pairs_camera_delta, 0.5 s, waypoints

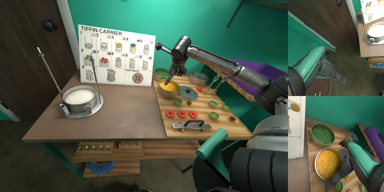R 157 -94 590, -15 75 65, 56 -47 68, 96, tips 15 -32 111, 21 125 111, 4 126 113, -13 126 109, -29 121 88. L -415 24 100, -15 74 66, 56 61 -56, 96, tips 15 12 123, 21 -106 124, 4 -106 125, -13 -107 122, -28 -104 102. Base. Head -35 29. Camera 391, 15 -74 -66

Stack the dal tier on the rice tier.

R: position x=-6 y=+11 z=+9 rotation rx=+0.1 ry=+0.1 rz=+0.0 thumb thumb_x=+0 thumb_y=+6 thumb_z=+4 index index_x=+0 index_y=-4 index_z=+4 middle middle_x=+0 middle_y=-6 middle_z=+4 ring ring_x=+0 ring_y=-5 ring_z=+4 little little_x=+1 little_y=-5 little_z=+5 | L: position x=+0 y=+0 z=+0 | base forward=+0 left=+0 turn_left=+0.0 | head pan=+0.1 tilt=+0.0
